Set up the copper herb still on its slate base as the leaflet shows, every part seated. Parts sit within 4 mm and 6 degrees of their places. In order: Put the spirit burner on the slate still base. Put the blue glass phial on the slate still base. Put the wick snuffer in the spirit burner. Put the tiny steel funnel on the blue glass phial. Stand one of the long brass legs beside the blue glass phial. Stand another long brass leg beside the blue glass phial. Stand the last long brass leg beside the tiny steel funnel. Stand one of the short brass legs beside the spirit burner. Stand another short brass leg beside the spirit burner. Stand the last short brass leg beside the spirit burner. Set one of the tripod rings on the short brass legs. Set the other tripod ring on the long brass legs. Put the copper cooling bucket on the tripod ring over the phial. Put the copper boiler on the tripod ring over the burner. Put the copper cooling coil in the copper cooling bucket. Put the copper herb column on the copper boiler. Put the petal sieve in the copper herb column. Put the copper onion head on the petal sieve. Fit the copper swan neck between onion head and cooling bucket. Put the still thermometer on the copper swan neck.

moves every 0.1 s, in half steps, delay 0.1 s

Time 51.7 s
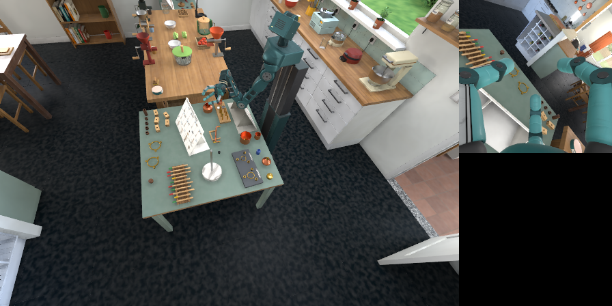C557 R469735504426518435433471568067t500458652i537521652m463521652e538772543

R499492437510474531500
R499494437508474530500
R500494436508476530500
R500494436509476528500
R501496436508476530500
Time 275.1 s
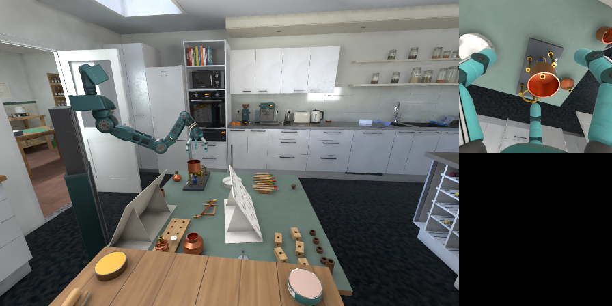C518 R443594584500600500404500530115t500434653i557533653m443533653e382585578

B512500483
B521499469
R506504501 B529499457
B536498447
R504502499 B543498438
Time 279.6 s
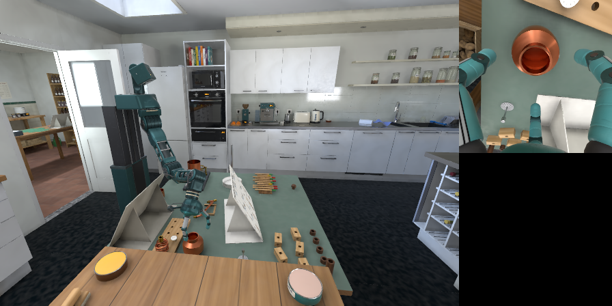C518 R457650445500600500535500594115t500434653i557533653m443533653e420602511

R500506500
hold
hold
R498514500
R496528500498500502500
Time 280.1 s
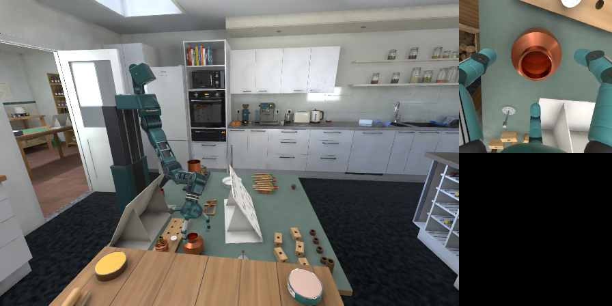C518 R457652445500600500535500594115t500434653i557533653m443533653e420602511

R492544501
R494550501
R496554501
R500548500t500502500i499499500m501499500
R500540500t500505500i496498500m504498500
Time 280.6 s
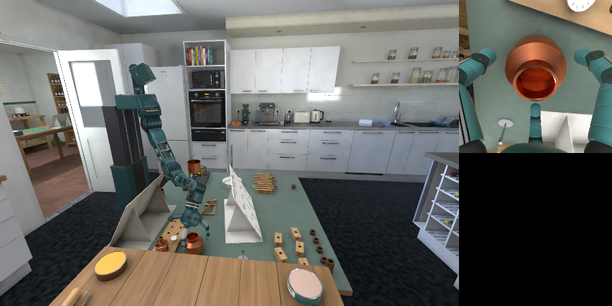C518 R456664445499600500535501593115t500434652i557533653m443533653e419603512

R500530500t500513500i485492500m514492500
R500516500t500501500i498499500m501499500
Rt500497500i503502500
R500500500i507504500m493504500
Rt500499500i498499500m502499500
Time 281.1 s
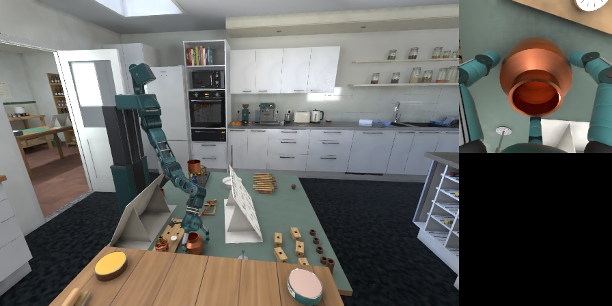C518 R456668445500600499536501593110t500437653i555532653m446531653e419603512

Rt500506500i491495500m509495500
Rt500508500
Rt500506500i497498500m503498500
Rt500502500i502501500m499501500
Ri493496499m507496499
Rt500513499i478487496m522487496
Rt500525497i465480491m535480491
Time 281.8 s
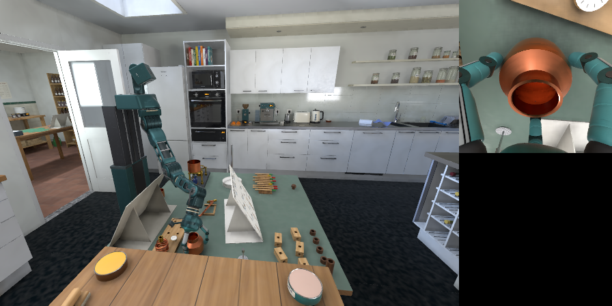C518 R456668445500600499535501593093t500444653i548527652m454527652e419603512

Rt500528495i463479489m536479489
Ri464479490
hold
Rt500526496
Rt500525496m534480490
Ri465480491
Ri466480491m533481490
hold
R500498498
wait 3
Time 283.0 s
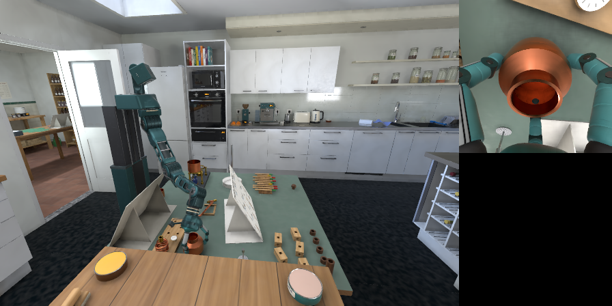C518 R456668445500600499536501593092t500445652i547527652m454526652e419602512

R500496500
R500490500t500524496m532482491e500494500
R500480502e500482500
R500466502e500468500
R500454502e500458500
R500442500e500456500
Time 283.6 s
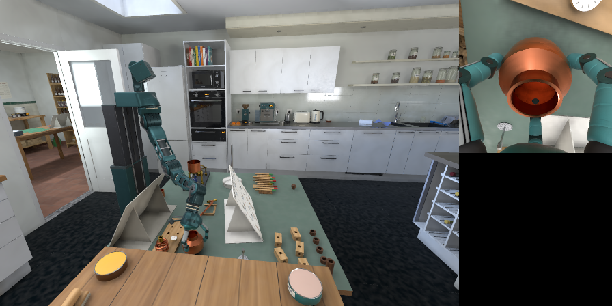C518 R456661445500600499535501593092t500444652i547527652m454526652e419597512

R500442500e500456500
R500446500e500458500
R500456500e500458500
R500456500e500458500
R500458500e500456500
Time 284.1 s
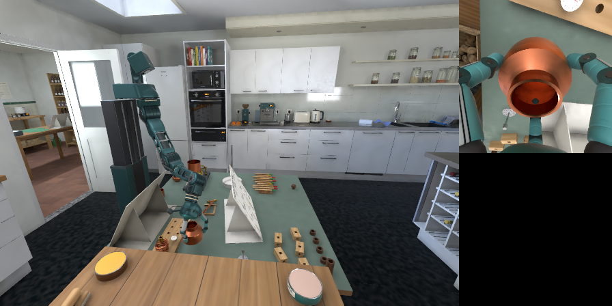C518 R456650445500600499535501593092t500444652i547527652m454526652e419586512

R500456500e500456500
R498456502e500458500
R500454500e500456500
R500454502e500456500
R500454500e500454500
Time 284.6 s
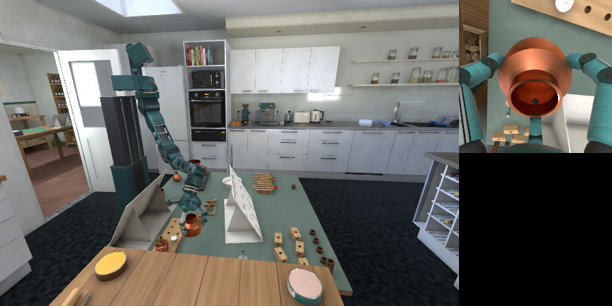C518 R456637445500600499536501593092t500444652i547527652m454526652e419575512

R500452502e500454500
R500452500e500454500
R500458500e500454498
R500470500e500458498
Re500474498
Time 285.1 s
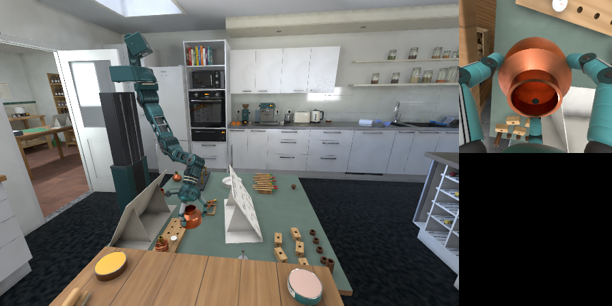C518 R456628445500600499535501593092t500444652i547527652m454526652e419563512

hold
hold
hold
hold
R500480504500496500500
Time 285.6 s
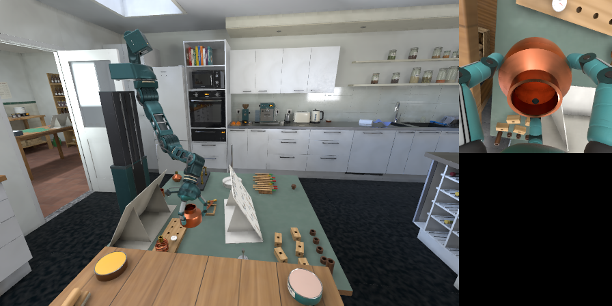C518 R456628445500600499535501593092t500444652i547527652m454526652e419562512

R501462504500494500500i467479491m533481491
R509434509500488500500i467479491
R516414516500484500500i467479491
R527400526500480500500i467479491
R538402537500478500500i467479491
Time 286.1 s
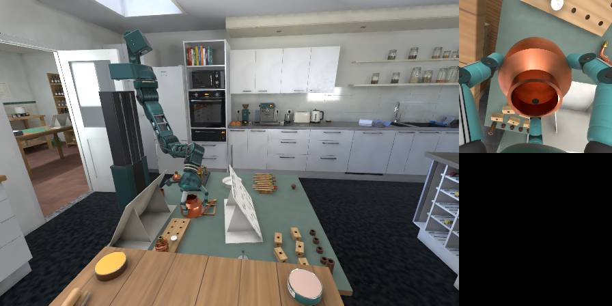C518 R459612448500600499525501597092t500444652i547527652m454526652e419564514

R549406546500478500500i467479491
R555418557502478500500i467479491m533482491
R560428566502478500500i467479491
R563438572500478500500i467479491
R564448581500478500500i467479491
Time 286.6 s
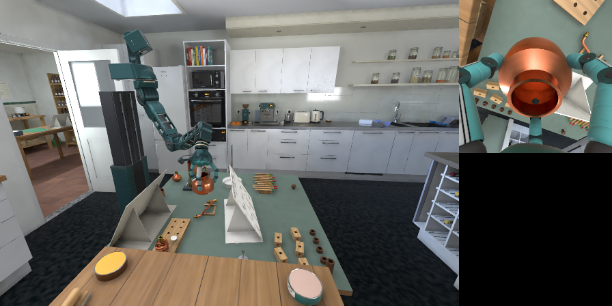C518 R475591465500600499503501600092t500444652i547527652m454526652e427562519

R564458587500478500500i467479491
R561466592502480500500i467479491
R559470594502480500500i467479491
R554476597500478500500i467479491
R552480601500478500500i467479491
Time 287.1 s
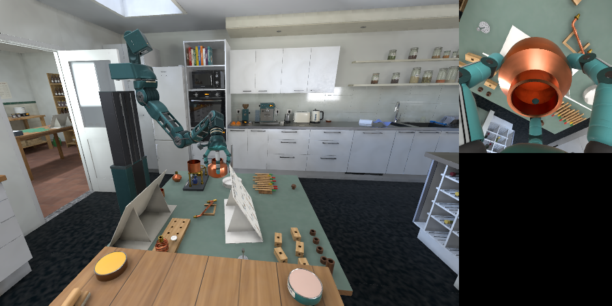C518 R489584486500600499486501599092t500444652i547527652m454526652e436560530

R545486604500478500500i467479491
R541488606502478500500i467479491
R535494609502478500500i467479491
R532494611500478500500i467479491
R528496612500478500500i467479491
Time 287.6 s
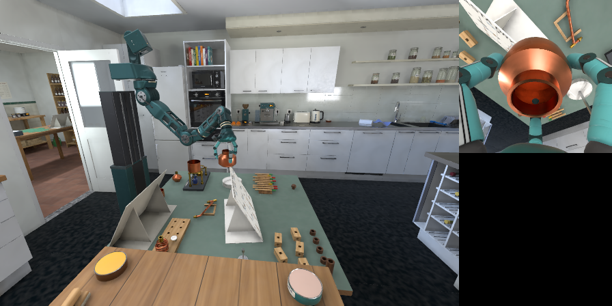C518 R499582513500600499467501595092t500444652i547527652m454526652e440561543

R522496612500480500500i467479491
R516498613502480498500i467479491
R512498614502478498500i467479491
R506498614502478500500i467479491
R500496615500478500500i467479491
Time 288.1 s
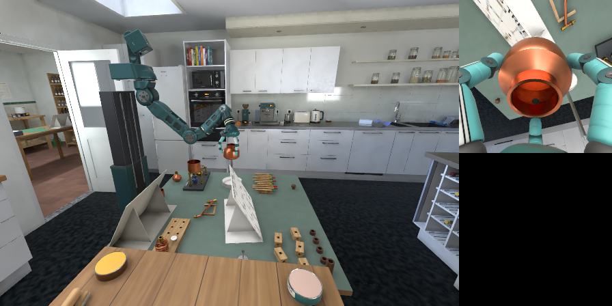C518 R503581545500600499449501586092t500444652i547527652m454526652e441562558

R494498614500478500500i467479491
R488498613500478500500i467479491
R484498613502478500500i467479491
R478496612502478500500i468479491
R472498611502480500500i468479491
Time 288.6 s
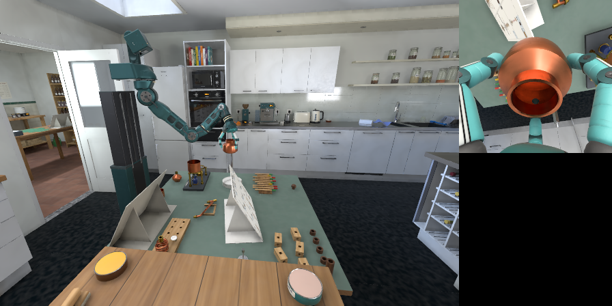C518 R500581571501600499434501575092t500444652i547527652m454526652e437564572

R466498611500480500500i468479492
R462498608500478500500i468479492
R457500605500478500500i468479492
R451502603502478500500i468478491m532482491
R445502600502478500500i468478491m533482491
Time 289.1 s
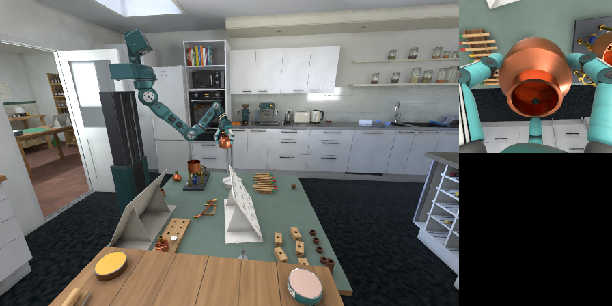C518 R489582602501600499420501560092t500444652i547527652m454526652e430565586

R441504597500478500500i468478491
R438508595500478502500i468478492
R432512590500480502500i468478492
R429514588502480500500i468478492
R425520583502478500500i468478491m533482491
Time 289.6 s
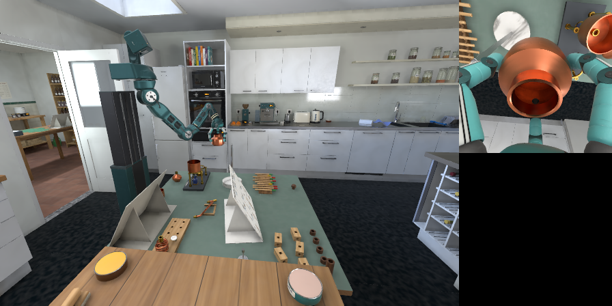C518 R474585623501600499411501546092t500444652i547527652m454526652e420567596

R422526577502478500500i468478491m533482491
R421534571500478500500i468478491m533482491
R419538566500478500500i468478491m533482491
R420548561500478502500i468478492
R421556555502478502500i468478492
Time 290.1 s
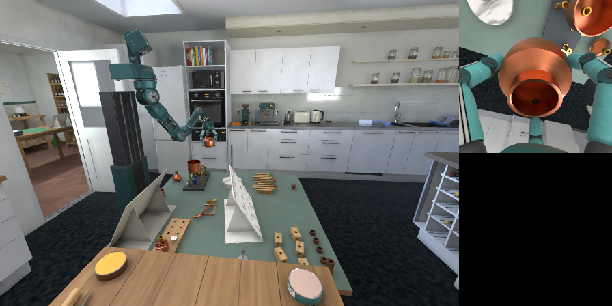C518 R454594642501600499404501528092t500444652i547527652m454526652e406572600

R426568547502478500500i468478492
R431576540502480500500i468478491m533482491
R437586532500480500500i468478491m533482491
R446592526500478500500i468478491m533482491
R459600519500478500500i468478492m533482491
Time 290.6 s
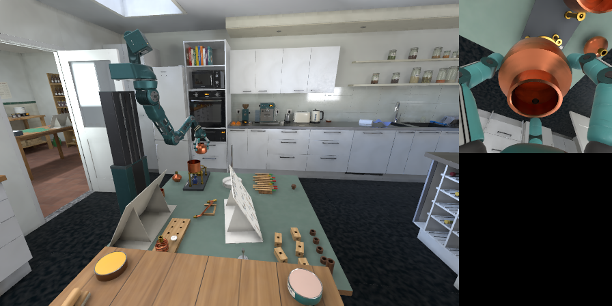C518 R437615652501600499400501509092t500444652i547527652m454526652e395577595

R470604512502478500500i468478492m533482491
R479602507502480500500i468478492
R487592504502484500500i468478491m533482491
R494566501502490500500i468478491m533482491
R498538502502494500500i468478491m533482491
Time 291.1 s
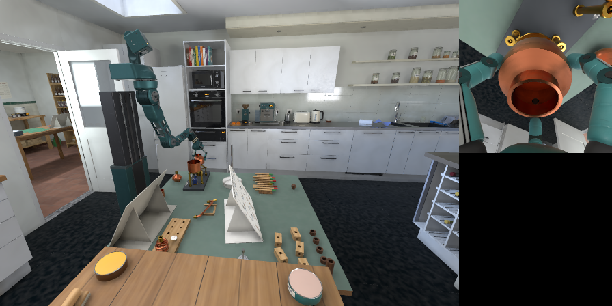C518 R432639654501600500400501494092t500444652i547527652m454526652e391580591

R500516500i468478492m533482491
R500504500500500500500i468478492m533482491
R500498498i468478492m533482491
Ri468478491m533482491
Ri468478491m533482491
R502500500i468478491m533482491
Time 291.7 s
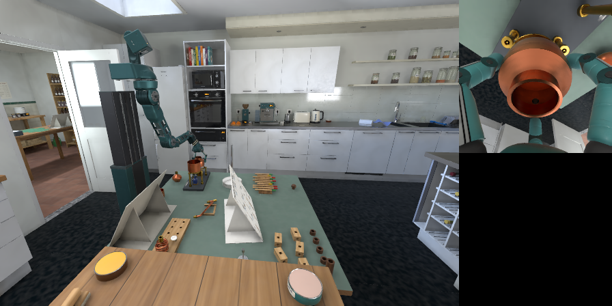C518 R432641654501600500400501493092t500444652i547527652m454526652e391580591

R504502500i468478492m533482491
R504504499i468478492m533482491
R504506499i468477492m533482491
R502508498i468477491m533482491
R500508500i468477491m533482491
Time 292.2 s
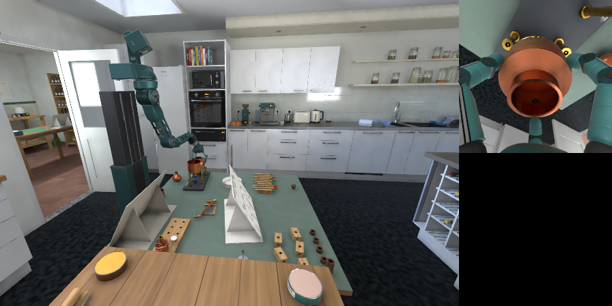C518 R433644654501600500400501493092t500444652i547527652m454526652e392580591

R500508500i468477492m533482491
R500508500i468477492m533482491
R500506500i468477492m533482491
R500504500i468477491m533482491
R500502500i468477491m533482491
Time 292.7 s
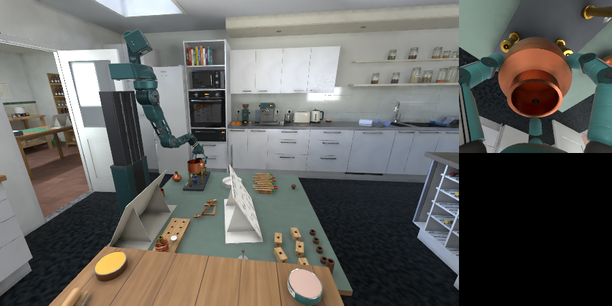C518 R433646654501600500400501493092t500444652i547527652m454526652e392580591

Ri468477491m533482491
Ri468477491m533482491
Ri468477491m533482491
Ri468477491m533482491
Ri468477492m532482492
Ri468477492
R498500500i468477492
Ri468477491m533482491
Ri468477491m533482491
Ri468477491m532482491
Ri468477491
R500502500t500512499i483488498m517491498
Rt500499500i500500501m500500501
Ri501500500m499500500
Rt500499500i501501500m499501500
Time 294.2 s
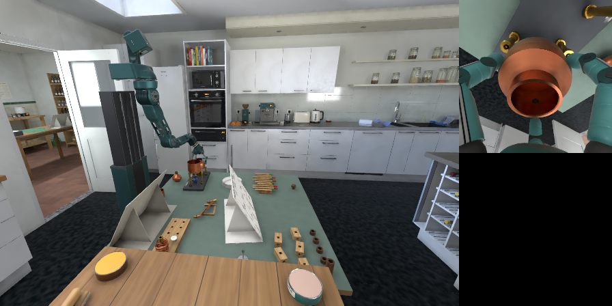C518 R433646654501600500400501493096t500442652i549528653m453527653e392580591

Rt500499500i501501500m499501500
Rt500498500i502501500m498501500
Rt500492500i507504500m492505500
R500500498t500493500i506503500m493504500
Rt500497500i504502500
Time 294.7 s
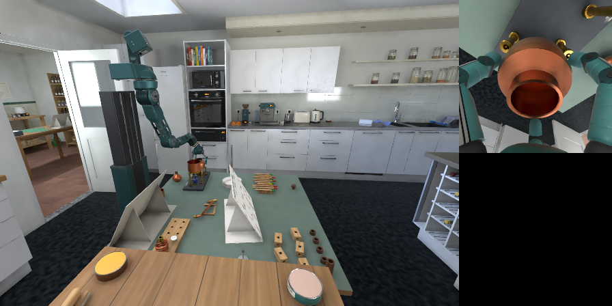C518 R433646654501600500400501493109t500436652i554531653m447531653e392580591

hold
hold
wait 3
R500494500
R500486500
R500472500
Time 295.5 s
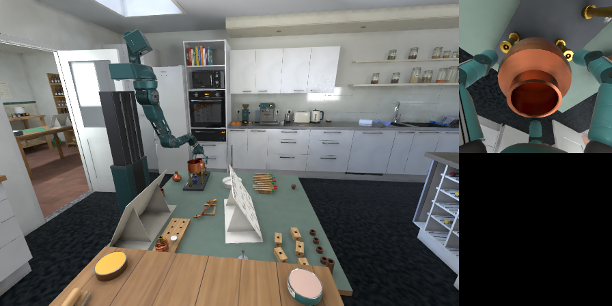C518 R433645654501600500400501493111t500436652i555532653m445532653e392580591

R500454500
R500440500
R502428498500502500500
R511418495500506500500t500509500i496498500m504498500
R521408491500510500500t500515500i491495500m509495500
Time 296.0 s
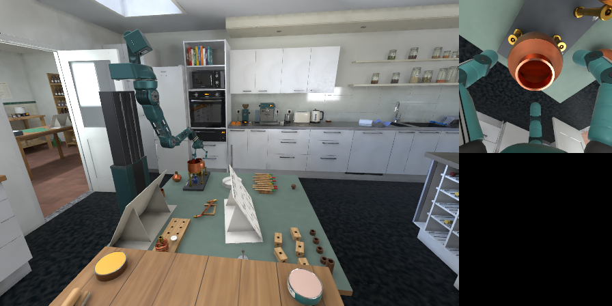C518 R434627653501600501400501495105t500441652i554531653m447531653e392580591

R537408480500514500500i490494500m510494500
R554414470500516500500t500507500i490494500m510494500
R570430458498516502500i490494500m510494500
R581444450498516502500t500501500i490494500m510494500
R586460440498516500500t500506500i490494500m510494500
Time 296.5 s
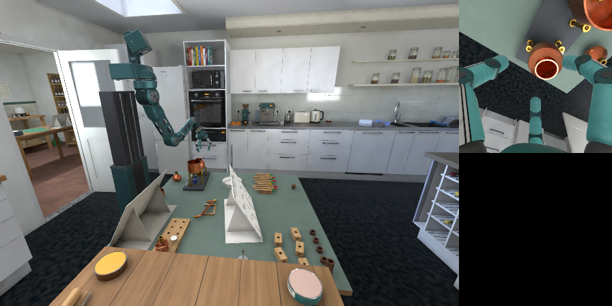C518 R448609645500600500400500508077t500451652i540523653m461523653e400577593

R587470432500516500500t500511500i489494500m511494500
R584480426500516500500t500512500i489494500m511494500
R583488420500516500500t500512500i490494500m510494500
R577494417498516498500t500512500i495497500m505497500
R573496412498516498500t500501500i498499499m502499499
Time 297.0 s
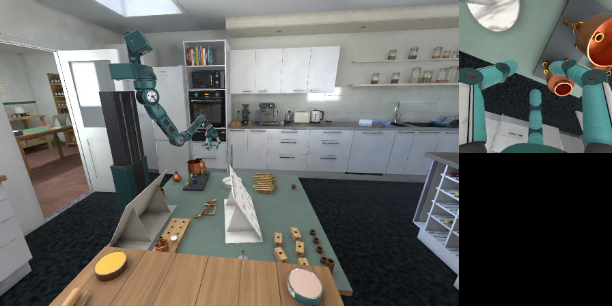C518 R469604626500600500402500522044t500467652i526515653m475515653e410576588

R570498408498516500500t500507498i489494496m511493496
R566500405500516500500t500502500i498499500m501499500
R561500403500516500500t500507499i493496498m507496498
R553500400500516498500t500515495i484491492m516491492
R549500397500516498500t500501500i501500500m499501500
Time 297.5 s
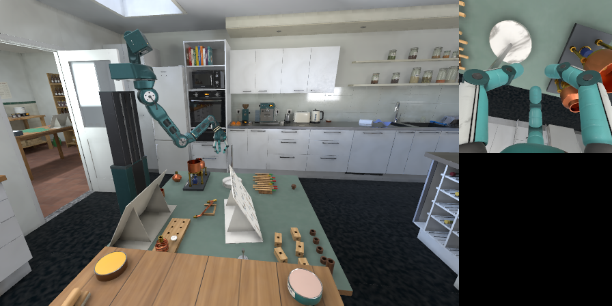C518 R485604602500600501406500535024t500476651i516509649m484509650e417576579

R543500395498516500500t500496502i507504503m492504503
R540500392498516500500
R534500391498516498500
R528500389500516498500
R522498388500516500500
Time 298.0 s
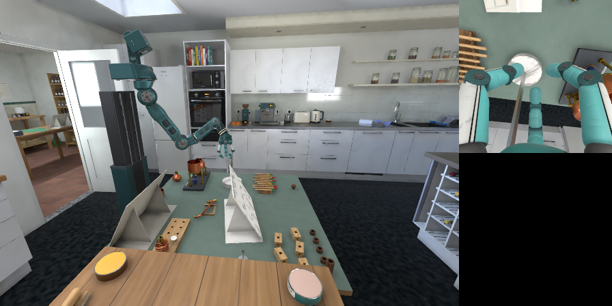C518 R495604571501600500413500549037t500472653i523513652m477514653e422576568

R516498385500516500500
R510500386498516500500
R504500386498516500500
R500500385498516500500
R494500384500518500500
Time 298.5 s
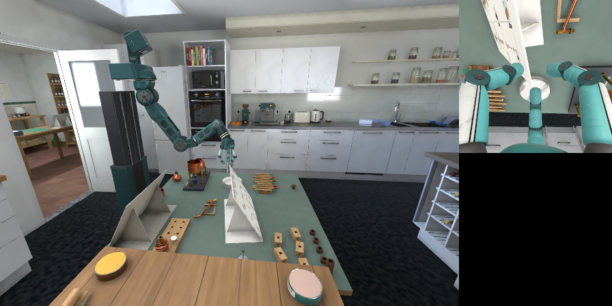C518 R497604542500600500421500561038t500472653i523513652m476514653e424576557

R486500385500516500500
R482500387500516500500
R476500388498516500500
R471500390498516500500
R465500391498516500500
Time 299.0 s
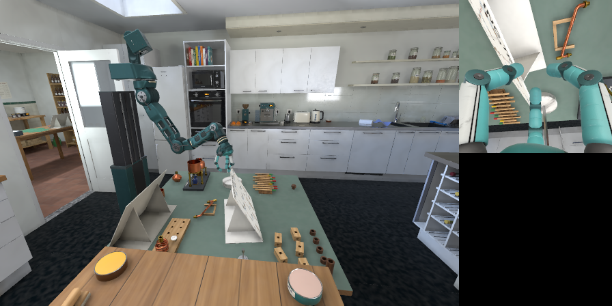C518 R492604516500600500430500571038t500472653i523513652m476514653e422575545

R461500394500516500500
R455498396500516500500
R450498397498516500500
R446500399498516500500
R442500402498516500500
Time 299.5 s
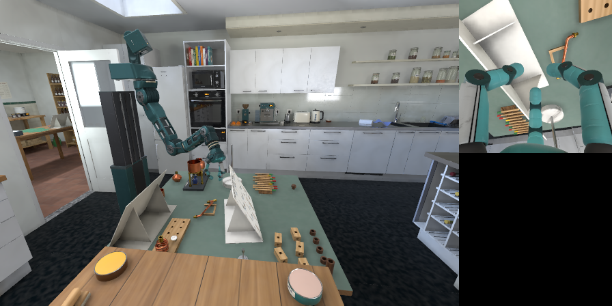C518 R479604487500600500442500581038t500472653i523513652m476514653e418575534

R437502405500516500500
R431504409500516500500
R426506412500516500500
R424508416498516500500
R421512420498516502500
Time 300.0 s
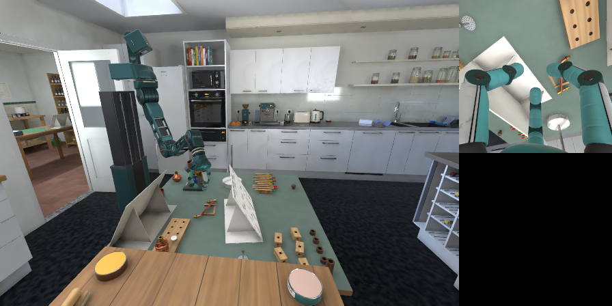C518 R461606464501600500454500589038t500472653i523513652m476514653e412574525

R417518423500516502500
R414522429500516500500
R412530433500516500500
R411540438498516500500
R414550447498518500500
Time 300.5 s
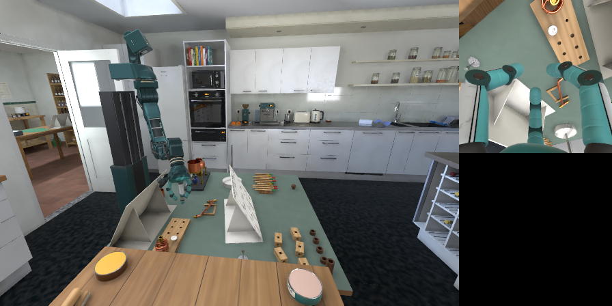C518 R438614446501600500467500594038t500472653i523513652m476514653e403575518

R419560454498516502500
R428572461500516502500
R439586470500516500500
R456594478498516500500
R469594486498514500500
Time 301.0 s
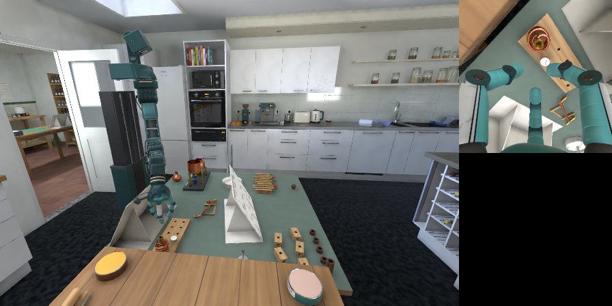C518 R423634438500600501481499598038t500472653i523513652m476514653e396576517

R483578494498510500500
R492554499498506500500
R498530500
R502512500
R502502500
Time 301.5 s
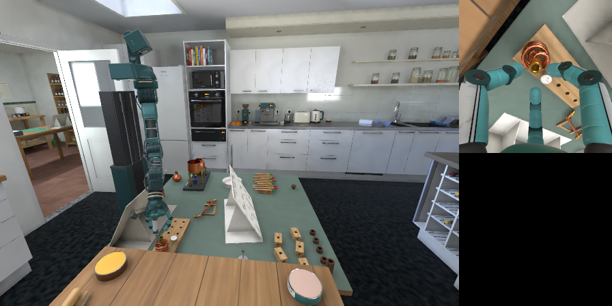C518 R421644437501600500484500599038t500472653i523513652m476514653e395575516

hold
hold
R500510500
R500520500
R500532500
R500536500500502502500t500503500i499499500m502499500
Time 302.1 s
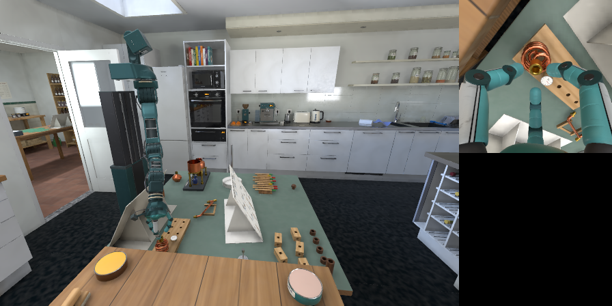C518 R421647438501600500484500599038t500472653i523513652m476514653e396575515

R500534500t500506498i493496497m507496497
R502524500500500500500t500502500i499499500m502499500
R500512500t500506498i492496497m508495497
Rt500499501i502501502m498501502
Ri502501501m498501501
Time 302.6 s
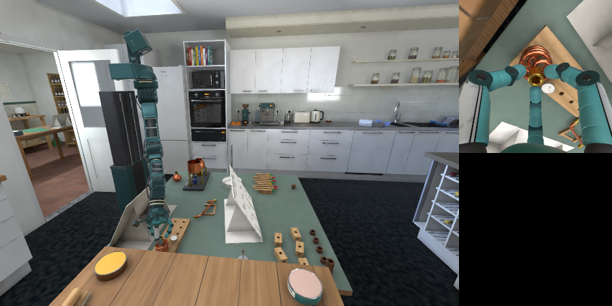C518 R421653437500600500485500599025t500478651i517510651m483510651e396573513

Rt500500501i501501502m499501502
Rt500504500i497498500m504498500
Rt500505500i496498500
Rt500505500i496497500m505497500
Rt500505500i496498500m504498500
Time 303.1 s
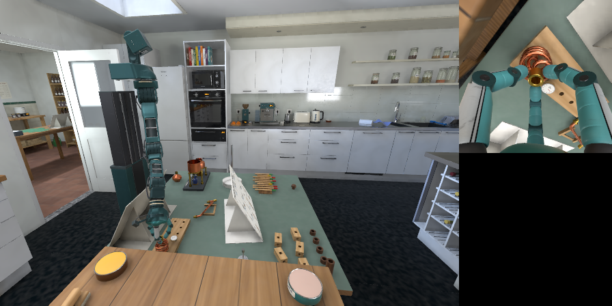C518 R421653437500600500485500599021t500481652i517510652m484509652e396573513

Rt500501500i499499500m501500500
Rt500509495i488493493m512493493
Rt500518490i476486484m523486484
Rt500523486i471483478m529483478
Ri471483478m529483478
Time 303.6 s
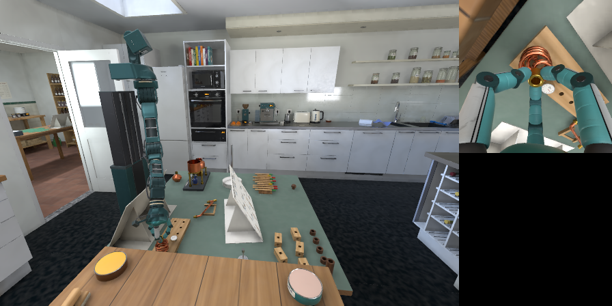C518 R421653438500600500485500599015t500485651i514508651m486508651e396573513

Rm529483478
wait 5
R502498500
hold
R500498500
hold
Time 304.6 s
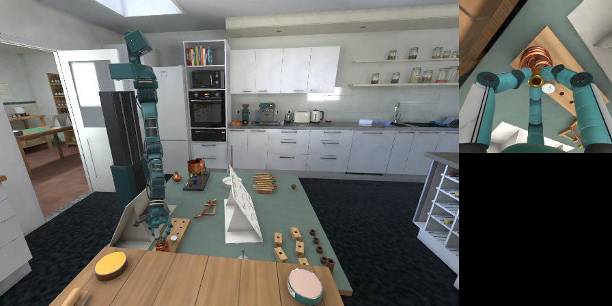C518 R421653437500600500485500599015t500486651i514508651m486508651e397573513

R500498500
R500492500
R502482502
R505468509500498500500
R514458520500496500500
R529452542500492500500i470484478m530484477
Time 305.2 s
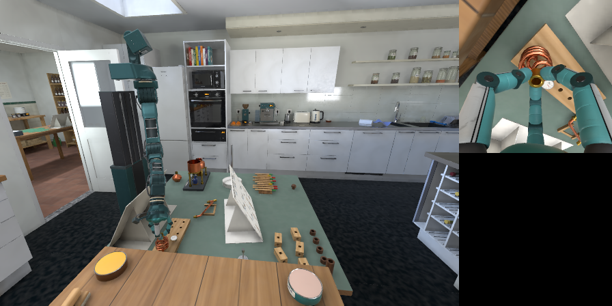C518 R422648439500600500483500599015t500486651i514508651m486508651e396575517

R543450562500486500500
R555452577500484500500i470484478m530484477
R560452584500482500500i470484478m530484478
R562452588502482500500i470484478m530484478
R562452586502480500500i470484478m530484477
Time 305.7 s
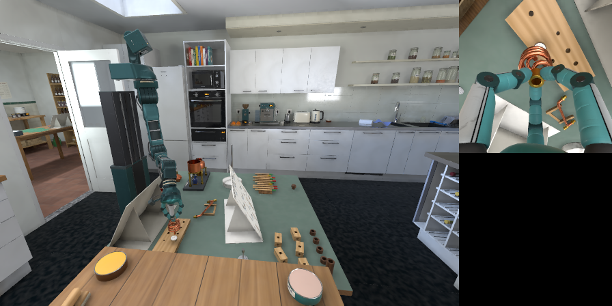C518 R437634460500600499469501595015t500486651i514508651m486508651e396582531

R564454587502482500500i470484478m530484477
R564454587502482500500i470485478m530484477
R564452587502482500500i470485477m530484477
R562452586502480500500t500520488i470485477m530484477
R563452589502480500500i470485477m530484477
